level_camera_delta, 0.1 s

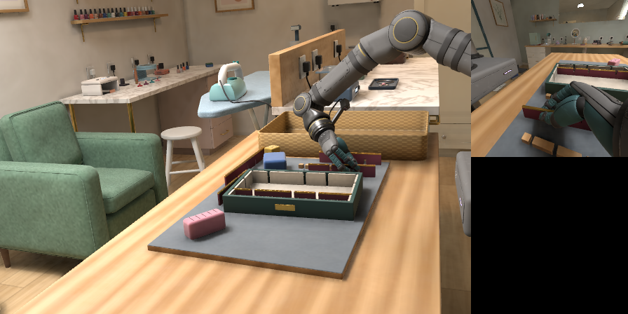R 252 374 1080, 64 70 -32, -44 0 -90, 0, tips 13 33 104, 18 44 106, 3 46 104. Base. Camera 409, -2 29 96, 100 8 0

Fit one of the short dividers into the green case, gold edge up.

R500497500500500500500t501510496i500493498m500497499
